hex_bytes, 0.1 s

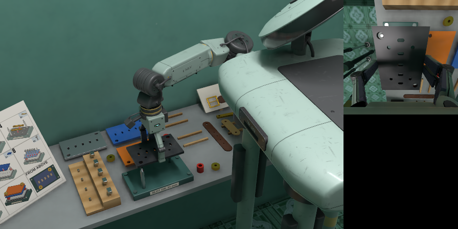R -96 864 1071, 0 100 0, -41 0 91, 104. Base. Camera 1774, -3 57 82, 100 5 0

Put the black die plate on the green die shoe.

7F97FA827800800800403800800800
